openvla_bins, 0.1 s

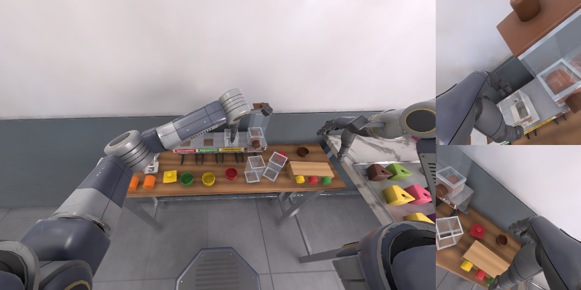R 370 -1 496, 0 66 76, -4 -75 65, 96, tips 15 -12 123, 21 106 124, 4 106 125, -13 107 122, -28 104 102. L 57 -54 623, 1 65 76, 3 76 -65, 65, tips 15 -6 124, 24 -86 125, 6 -86 125, -10 -41 60, -22 -40 55. Base. Camera 1419, 0 -65 -76

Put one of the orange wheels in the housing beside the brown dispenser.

128 128 128 128 128 128 255 128 128 128 128 128 128 128 128 128 128 128 128 128 128 128 119 125 122 128 128 128 156 128 128 128 128 128 128 128 128 128 128 128 128 128 128 129 128 128 128
